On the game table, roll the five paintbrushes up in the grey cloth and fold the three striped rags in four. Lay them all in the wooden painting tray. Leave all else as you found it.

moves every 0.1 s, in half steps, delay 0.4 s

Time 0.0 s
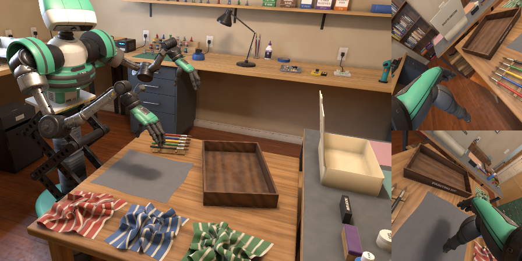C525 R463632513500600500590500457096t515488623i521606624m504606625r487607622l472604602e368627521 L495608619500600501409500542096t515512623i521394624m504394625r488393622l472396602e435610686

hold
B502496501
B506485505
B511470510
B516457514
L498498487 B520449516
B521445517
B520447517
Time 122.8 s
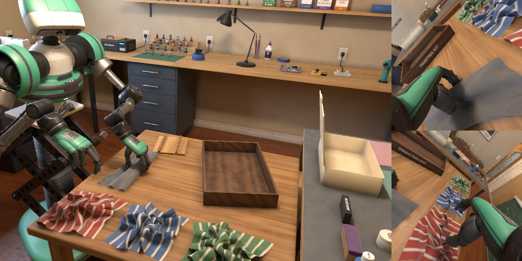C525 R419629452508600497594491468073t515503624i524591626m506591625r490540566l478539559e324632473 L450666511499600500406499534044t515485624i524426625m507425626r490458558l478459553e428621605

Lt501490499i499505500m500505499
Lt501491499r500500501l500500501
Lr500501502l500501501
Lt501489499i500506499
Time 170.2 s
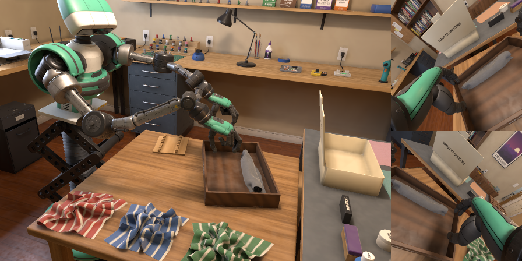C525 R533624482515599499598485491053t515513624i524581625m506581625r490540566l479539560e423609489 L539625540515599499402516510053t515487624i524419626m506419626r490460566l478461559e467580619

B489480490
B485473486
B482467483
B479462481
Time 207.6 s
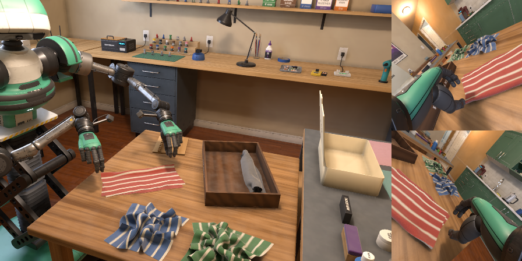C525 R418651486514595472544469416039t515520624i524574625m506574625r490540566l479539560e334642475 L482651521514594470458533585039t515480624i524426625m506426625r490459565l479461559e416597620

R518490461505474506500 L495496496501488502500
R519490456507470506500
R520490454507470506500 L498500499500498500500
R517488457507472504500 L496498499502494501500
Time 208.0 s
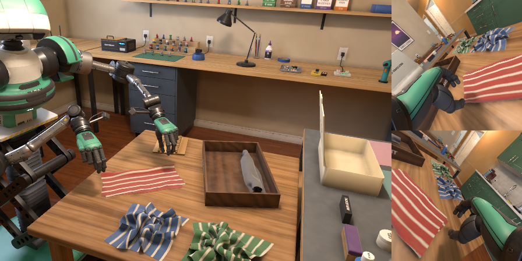C525 R420648480515596478557473422039t515520624i524574625m506574625r490540566l479539560e332642469 L479648519514597479440525576039t515480624i524426625m506426625r490459565l479461559e417595621

R515490463505474504500 L491496495503488503500
R515492471503478503500e497488466 L485496494505478506500
R514494475503484503500e500488471 L480496490507472506500
R513496477503486503500 L480494490508470507500
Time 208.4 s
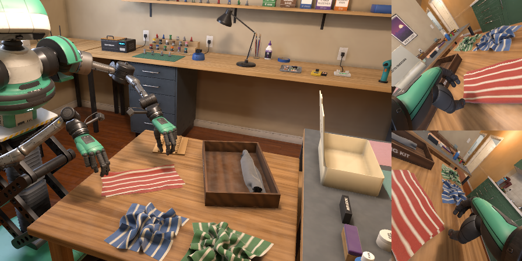C525 R424646472514598485572480434039t515520624i524574625m506574625r490540566l479539560e330640461 L478648519514597481435524572039t515480624i524426625m506426625r490459565l479461559e416596620

R514496479503484503500 L480494490507468506500
R516498480501484502500 L478498489507468506500
R518498480501486502500 L477500487507468506500
R522498483501486502500 L477500487505468506500
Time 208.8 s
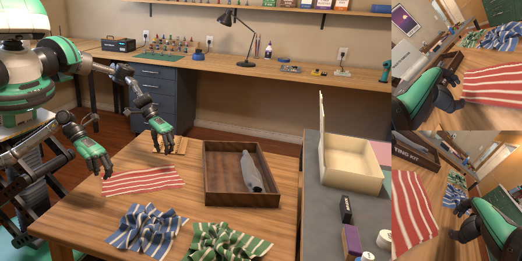C525 R427644465513599490583484446039t515520624i524574625m506574625r490540566l479539560e329638454 L475647518513598486425519563039t515480624i524426625m506426625r490459565l479461559e417597618

R523498484501486502500 L476502489503468505500e510510465
R528500481501484502500 L478504489503472505500
R535500479501482502500 L480504490503476505500
R547502474501476502500 L486504490503482505500
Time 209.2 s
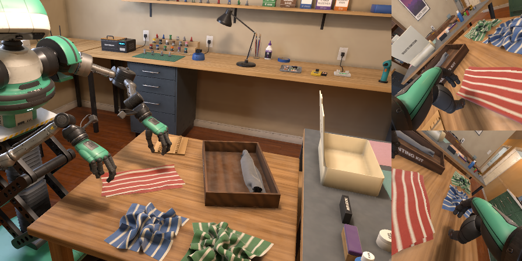C525 R430644462512599493588486455039t515520624i524574625m506574625r490540566l479539560e330636450 L471647516512599492413514547039t515480624i524426625m506426625r490459565l479461559e419601612

R558504471501472504500 L490504493501486502500
R563504468501470504500 L493502496501490502500
R563502468501468504500 L491502495501490502500
R563502468501468504500 L493502496499490502500
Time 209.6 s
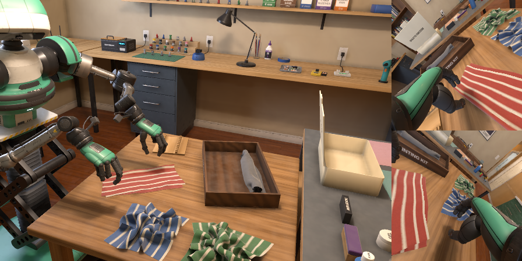C525 R437644457510599495593489466039t515520624i524574625m506574625r490540566l479539560e334633447 L466647514509600496404509525039t515480624i524426625m506426625r490459565l479461559e420603606

R561502468501470504500 L491502495499490502500
R556502473501474502500 L489504495501486502500
R546502478501478502500 L486504492501482502500
R534502485499482502500 L482508489501478504500
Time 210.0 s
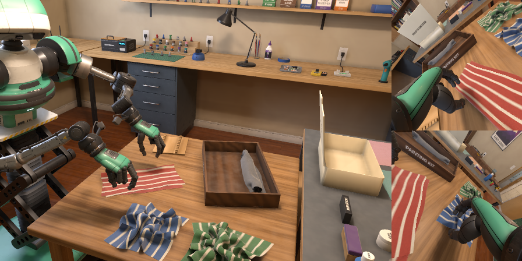C525 R449645451506600498599493487039t515520624i524574625m506574625r490540566l479539560e343627444 L464648512507600498402507516039t515480624i524426625m506426625r490459565l479461559e421605602

R526502491499486502500 L481508488501476504500
R520504495499488502500 L480510490501476504500
R519504499500488500500 L482510491501476502500
R516506501500488500500 L484512489501478502500
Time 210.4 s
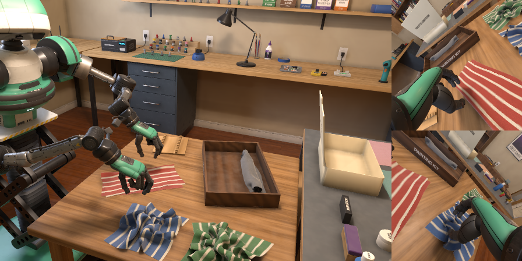C525 R461645446503600500600497506039t515520624i524574625m506574625r490540566l479539560e354619444 L462649511505600499400506506039t515480624i524426625m506426625r490459565l479461559e421607598

R515506504500490500500 L484512489501480502500
R514510510499490502500 L488516490501482502500e499506475
R513510514499488502500 L490518491501486502500
R510512517500488500500 L492518491499488502500
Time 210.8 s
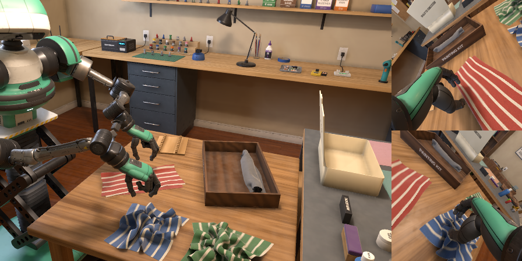C525 R466646444502600500599498516039t515520624i524574625m506574625r490540566l479539560e359615445 L458651509503600500401503489039t515480624i524426625m506426625r490459565l479461559e420610591

R508510517500488500500 L492518493499488502500
R506510516500490500500 L492516493500490500500
R506508514500492500500 L495512496500492500500
L497506497
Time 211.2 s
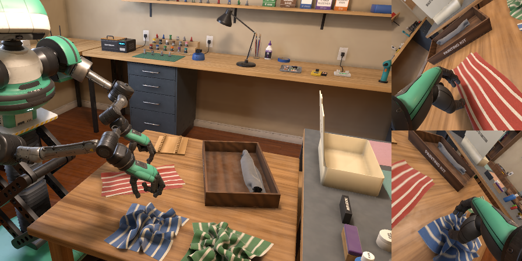C525 R469648446501600500597499525039t515520624i524574625m506574625r490540566l479539560e363612447 L455655507501600501403501476039t515480624i524426625m506426625r490459565l479461559e420611585

R501500502
L500500500
hold
hold
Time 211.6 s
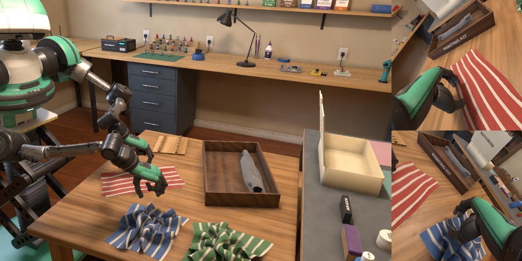C525 R470651449501600501595499532039t515520624i524574625m506574625r490540566l479539560e365611449 L454658505500600500405500469039t515480624i524426625m506426625r490459565l479461559e419614582

hold
L501506502t500505500i500495500m500494500
L501514502t500508500i500493500m500492500
L501520502
L502520501
L502518501t500501500
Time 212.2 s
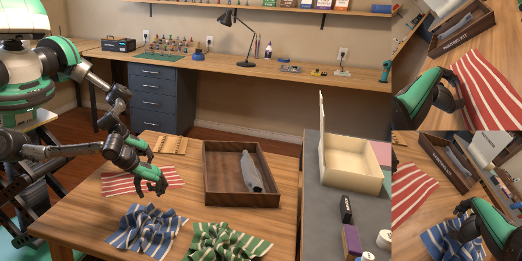C525 R470651450501600500595499532039t515520624i524574625m506574625r490540566l479539560e366611449 L454658505500600500405500468039t515480624i524426625m506426625r490459565l479461559e419614582

L500518500
L500516500
L500514500
L500510500
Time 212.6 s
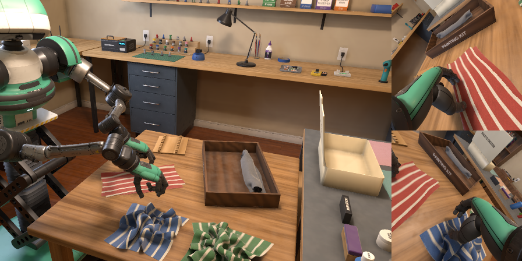C525 R470651450501600500595499532039t515520624i524574625m506574625r490540566l479539560e366611449 L454662506500600500405500468054t515488624i524419625m506419625r490459565l479461559e418615582

L500508500
hold
hold
hold
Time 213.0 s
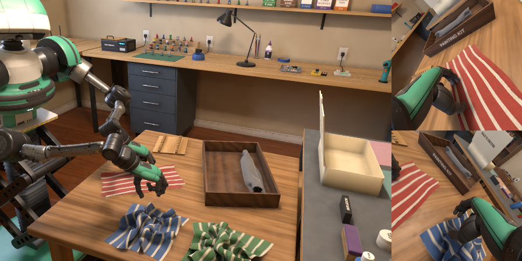C525 R470651450501600500595499532039t515520624i524574625m506574625r490540566l479539560e366611449 L455666506500600500405500468054t515488624i524419625m506418625r490459565l479461559e417616582

Lt500494500i500506500m500505500
Lt500489500i500511500m500511500
Lt500488500i500512500m500512500
Lt501488500i500512500m500511500
Lt501491500i500505500m500504500
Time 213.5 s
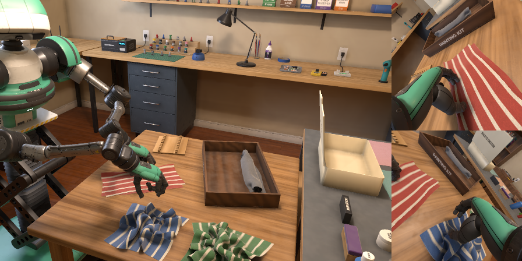C525 R470651450501600500595499532039t515520624i524574625m506574625r490540566l479539560e366611449 L455666506500600500405500468054t515488624i524419625m506419625r490459565l479461559e417616582

Lt501496500i500504500m500504500
Lt500499499i500501500m500501500
Lt501494498i500504499m500503499r500500499l500500499
Lt501491498i499506499m500504499r500500497l501500497
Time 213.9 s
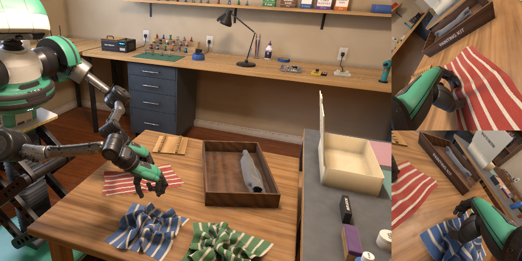C525 R470651450501600500595499532039t515520624i524574625m506574625r490540566l479539560e366611449 L455666506500600500405500468034t514479625i524430625m506429625r490459565l479461559e417616582

hold
L498502501r500500497l501499497
Lt500497500m500502500r500500497l501499497
Lt500498500i500502500
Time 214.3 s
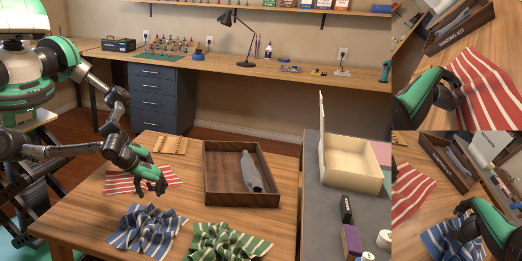C525 R470651450501600500595499532039t515520624i524574625m506574625r490540566l479539560e366611449 L455666506500600500405500468023t515473624i524434625m506434625r490459565l478461559e417616582

Lt500499500r500500497l500500498
Lt499500500r500499498l500499499
Lt500501500r500499500l500499500
Li500501500r500499502l500500502
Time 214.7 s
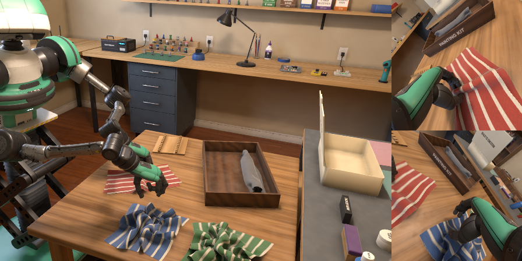C525 R470651450501600500595499532039t515520624i524574625m506574625r490540566l479539560e366611449 L455667506500600500405500468013t516466623i523438625m506438624r490459561l479460555e417616582

Lt500501500m500500501r500500503
Lt500501501l500501503
Lr500501502
Lt500501500r500501502
Ll500500501
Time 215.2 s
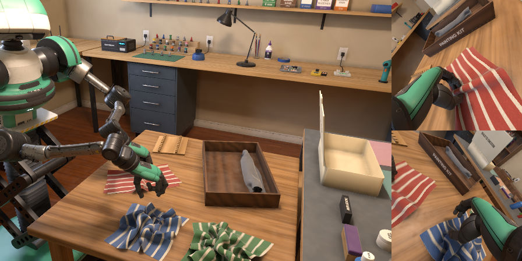C525 R470651450501600500595499532039t515520624i524574625m506574625r490540566l479539560e366611449 L455666506500600500405500468014t515467623i523439625m506439624r490459560l479460555e417616582

hold
Lr499500501l500500501
hold
Lr500500501
hold
Lt500495499i500503499m500502499
Lt501489497i500506498m500505498r500499498l501500499
Lt501483495i499509497m500508497r500500497l501499498
Lt502484495r500500497
Lr500500497l501500498
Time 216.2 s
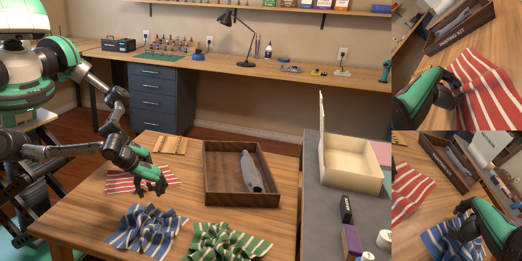C525 R470651450501600500595499532039t515520624i524574625m506574625r490540566l479539560e366611449 L455666506500600500405500468015t515469624i523439625m506439625r490460565l478461558e417616582

L500498500i499505499r500500497l500500498
Lm499505498l500500498
Lt501489496i499506498r500499497l500500498
Li499507498l500499498
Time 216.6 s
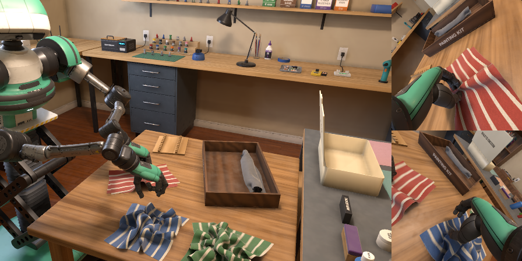C525 R470651450501600500595499532039t515520624i524574625m506574625r490540566l479539560e366611449 L454667506500600500405500468002t515460622i523444624m506443623r490460562l479460556e417616582

Lm500505498r500499498l500499498
Lm500506498r499499498l500499498
Lt502488496
Lr499499499
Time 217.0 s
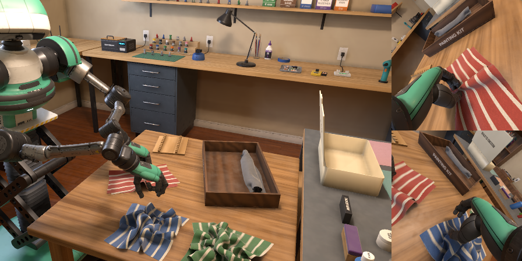C525 R470651450501600500595499532039t515520624i524574625m506574625r490540566l479539560e366611449 L454667506500600500405500468001t515460622i523444624m506443623r490460559l479460554e417616582

Li499507498r500499499
Lm500506498
Lt502487495
Li499507497m500507497r500499500
R499500502t500497500i500503500m500503500 L498498499501500498500t502486495
R497500503 L498498499502500492500
R496500507i500502500 L496498499503500484500
R495500509 L496498499502502478500i498508497
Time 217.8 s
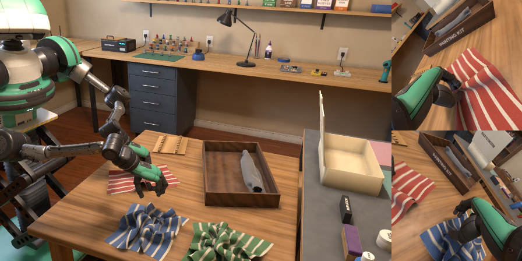C525 R470651450501600500595499532039t515520624i524574625m506574625r490540566l479539560e366611449 L454666506500600500405500468001t515461623i523445625m506444624r490457556l478459551e417616582

R495500511 L496498499503502476500
R492500512 L496498501505500474500e502498494
R493500517 L496498501503500474500
R491500522 L496498499503500474500
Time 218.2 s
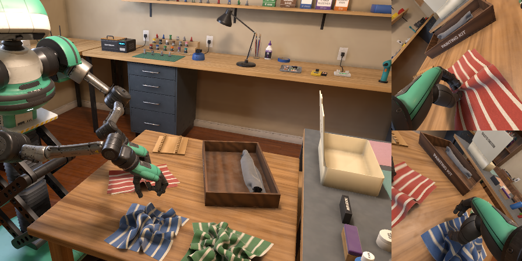C525 R470651450501600501595499532044t515517624i524577625m506577625r490540566l479539560e365611449 L454666506506600501405506468001t516461623i524445625m507444624r490457556l478459551e417616582

R489502532 L496500499505500474500
R486504540 L496500499505502474500
R486506548 L496498501504502478500
R487508552e488514505 L498500501503500484500
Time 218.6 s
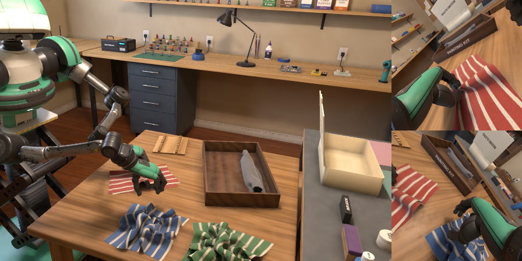C525 R469651454501600500595499532045t515517624i524577625m506577625r490540566l479539560e364613449 L454666506526596504408526470001t516460623i523444625m507444624r490457556l478459551e417617581

R487510552e488508497 L498500499501500488500
R485510552e490508497 L498500499503500490500
R485512552e493512504 L498500499502500494500
R488512549 L500500500501500496500
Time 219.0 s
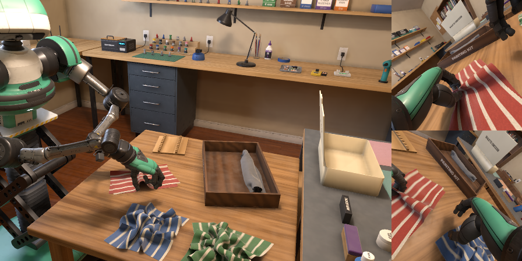C525 R466652462501600500595499532045t515517624i524577625m506577625r490540566l479539560e361617450 L454665506542591507414542472001t516460623i523444625m507444624r490457556l478459551e416618579

R490512543
R491508537
R491508531
R493508523
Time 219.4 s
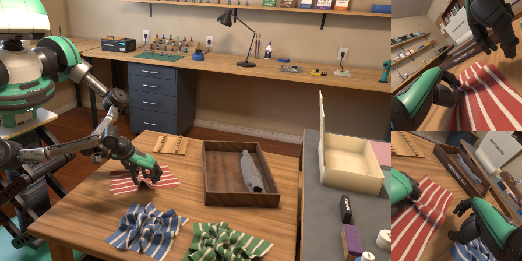C525 R463654472501600500595499532045t515517624i524577625m506577625r490540566l479539560e359619450 L454665506547588508416547472001t516460623i523444625m507444624r490457556l478459551e415618578

R496504513
hold
hold
hold
